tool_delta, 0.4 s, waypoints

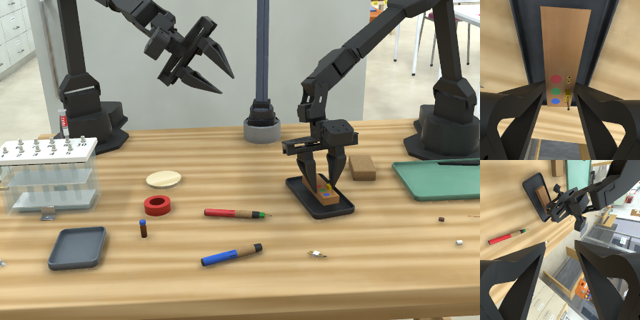R -42 277 977, 73 61 -30, 63 -78 -4, 37. L 154 491 945, 8 97 -24, 96 -1 28, 33. Camera 530, -1 41 91, 100 3 0

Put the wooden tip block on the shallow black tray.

R500500500500500500500 L503497513501499500490
